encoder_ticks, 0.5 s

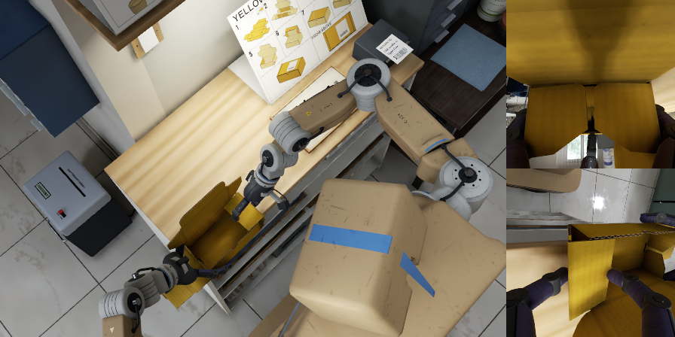R joints 87 19 -101 99 -49 -6 75, 392 -13 57, 9 48 -87, -5 88 48, 42, tips 0 -32 145, 0 27 147. L joints 49 42 -62 90 -54 12 -55, 389 114 23, 2 -79 -61, 100 3 0, 107, tips 0 61 146, 0 -62 147. Torso joints 481. Base. Camera -8 224 1347, 33 -24 -91, -69 -72 -6
3038,2265,904,3175,1486,1983,2904,42,0,-32,145,0,27,147,2604,2526,1343,3073,1428,2183,1423,107,0,61,146,0,-62,147,481,0,0,2048

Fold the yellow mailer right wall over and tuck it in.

3031,2259,911,3168,1497,1984,2904,29,0,-13,140,0,2,137,2606,2523,1342,3075,1427,2178,1425,91,0,58,147,0,-58,148,481,0,0,2048
